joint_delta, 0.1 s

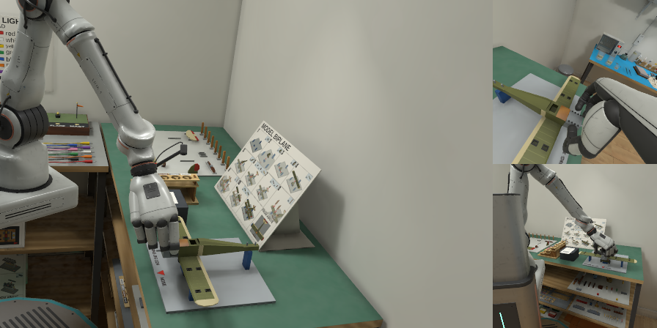R joints 72 6 133 -77 21 112, 184 -511 87, 22 -11 -97, -49 -87 -2, 23, tips 24 35 155, 24 97 157, 9 62 105, -14 57 93, -30 55 84. Torso joints 485. Base. Camera -599 -1291 793, 74 56 -38, 64 -75 16

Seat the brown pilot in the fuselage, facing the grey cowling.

R500480495568511423499t500499500i500500500m500500500r500500500l500500500 B500500500
